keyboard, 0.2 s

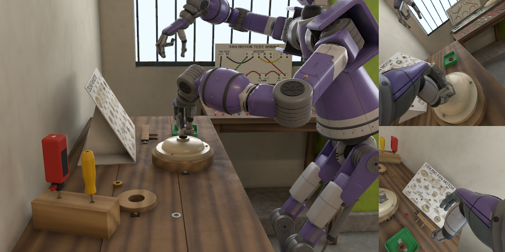R -62 176 1539, 0 100 0, -94 -1 -33, 62, tips 15 8 124, 24 85 125, 6 85 125, -10 40 66. L -6 378 1219, -2 99 12, 26 12 -96, 15, tips 15 -31 124, 24 -60 125, 7 -61 125, -10 -43 56. Base. Camera 509, 0 29 96, 100 -1 0

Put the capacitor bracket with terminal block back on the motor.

R> x1 L> f3 x14
